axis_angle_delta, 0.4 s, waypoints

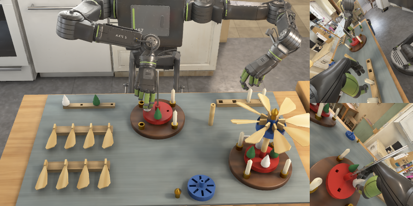R 478 17 90, 11 -14 -98, 99 9 10, 12, tips 15 31 124, 24 59 125, 6 59 125, -10 42 56, -22 41 51. L 365 412 111, 0 0 -100, -34 94 0, 33, tips 14 -23 124, 24 -71 125, 6 -71 125, -10 -40 66, -22 -39 59. Base. Camera 1512 104 1008, -75 -4 -66, -6 100 0

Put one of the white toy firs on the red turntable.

right position: 0.0 0.0 -1.2; rotation: -0.13 0.99 -0.04 0.2; gripper: 0.0; thumb: 0.2 1.3 -0.3; index: -0.1 -0.7 -0.2; middle: 0.0 -0.7 -0.3; ring: 0.0 0.0 0.0; little: 0.1 -0.1 0.1
left position: 0.0 0.1 -2.8; gripper: 3.3; thumb: 0.0 0.0 0.0; index: 0.0 0.0 0.0; middle: 0.0 0.0 0.0; ring: 0.0 0.0 -0.1; little: 0.0 0.0 0.0
base: 0.0 0.0 0.0
